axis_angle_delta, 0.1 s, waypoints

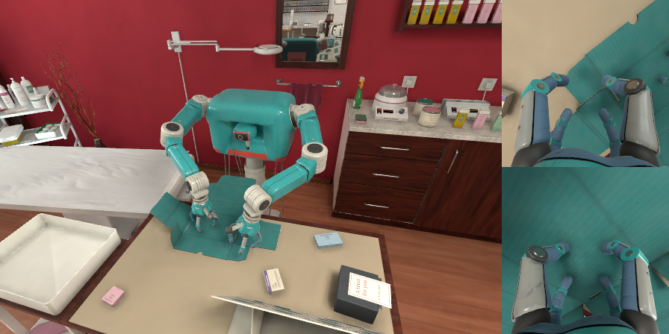R 542 -40 23, 0 0 -100, 6 -100 0, 66, tips 0 -40 124, 38 0 123, 0 40 123, -39 0 123. L 623 161 62, 12 -26 -96, 21 -94 28, 66, tips 0 39 123, 40 0 123, 0 -40 123, -40 0 123. Base. Camera 1202 424 817, -78 -29 -56, -32 94 -4

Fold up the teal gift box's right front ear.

right position: -0.1 0.0 -0.8; rotation: 0.01 0.94 0.35 0.6; gripper: 6.7; thumb: 0.0 0.0 -0.1; index: 0.5 0.0 0.1; middle: 0.0 -0.1 0.0; ring: 0.0 0.0 0.0
left position: 0.1 -0.1 -2.1; rotation: -0.99 -0.16 0.00 3.4; gripper: 6.6; thumb: 0.0 0.0 0.0; index: 0.0 0.0 0.0; middle: 0.0 0.0 0.0; ring: 0.0 0.0 0.1
base: 0.0 0.0 0.0
